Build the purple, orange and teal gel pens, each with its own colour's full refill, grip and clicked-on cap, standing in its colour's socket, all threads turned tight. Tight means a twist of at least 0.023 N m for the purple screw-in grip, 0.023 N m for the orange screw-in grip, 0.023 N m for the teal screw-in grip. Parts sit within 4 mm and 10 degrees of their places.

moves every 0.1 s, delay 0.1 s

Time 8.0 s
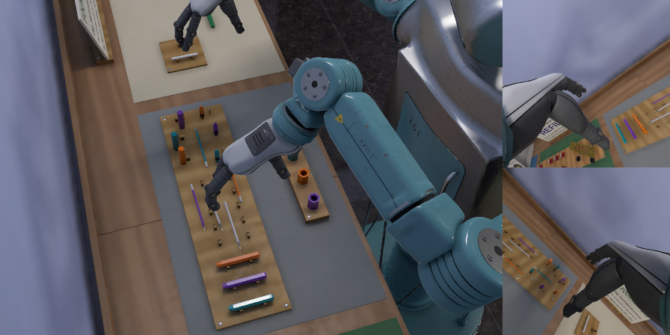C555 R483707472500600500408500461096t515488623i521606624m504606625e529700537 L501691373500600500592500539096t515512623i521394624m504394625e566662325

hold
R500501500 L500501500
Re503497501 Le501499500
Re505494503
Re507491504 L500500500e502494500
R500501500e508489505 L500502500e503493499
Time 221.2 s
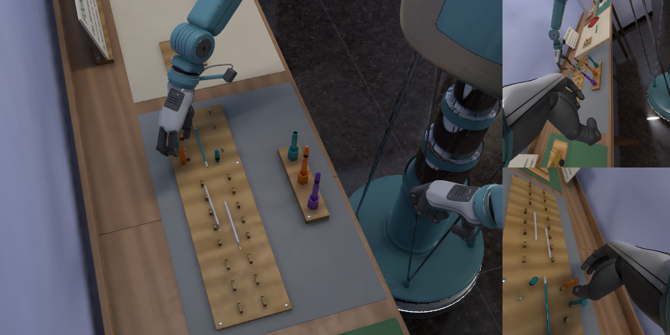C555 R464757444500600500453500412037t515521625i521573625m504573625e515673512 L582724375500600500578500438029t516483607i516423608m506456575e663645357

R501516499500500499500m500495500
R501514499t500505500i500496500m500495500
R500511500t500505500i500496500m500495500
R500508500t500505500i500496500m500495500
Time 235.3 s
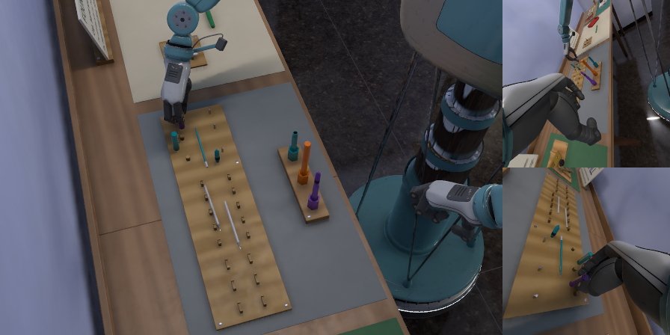C555 R462764469500600500470500405009t515531625i521556626m504555626e518675519 L582724375500600500578500438029t516483607i516423608m506456575e663645357

Rt501511497i499494498
R500499500t501509498
R501490499m500498499
R504481496500497500500
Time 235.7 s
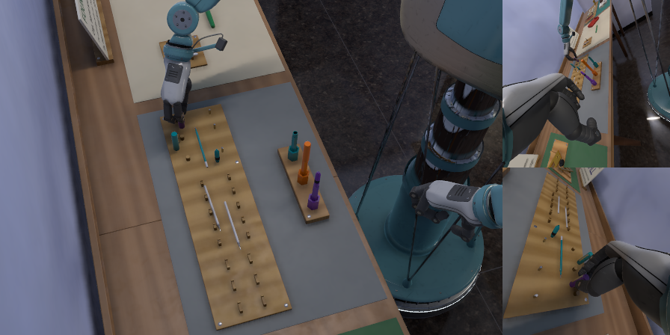C555 R462764469500600500470500405008t515533624i521556626m504555625e518675520 L582724375500600500578500438029t516483607i516423608m506456575e663645357

R517478487500489500500t500507498
R530479477500481500500e493484512
R538480470500476499500
R541480467500474499500t501508498i500494498m500497499
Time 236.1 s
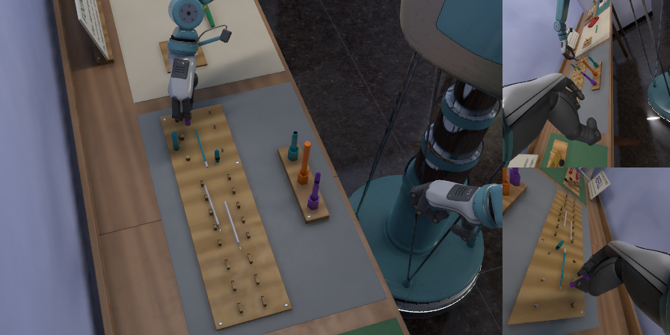C555 R468756464499600500484500401008t515533624i521555626m504555625e515669526 L582724375500600500578500438029t516483607i516423608m506456575e663645357

R543480466499473499500t501509497m500497498
R543479467499473499500t501510497i500493497m500496498
R543479466500473499500
R543479466500473500500
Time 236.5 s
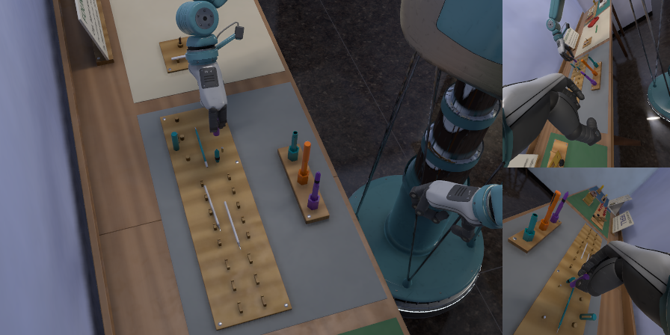C555 R486747450500600499523499403006t515534624i521555625m504555625e513667525 L582724375500600500578500438029t516483607i516423608m506456575e663645357

R543480466499473500500
R542480466499473499500e495502473
R543480466500473499500
R542479466500473499500
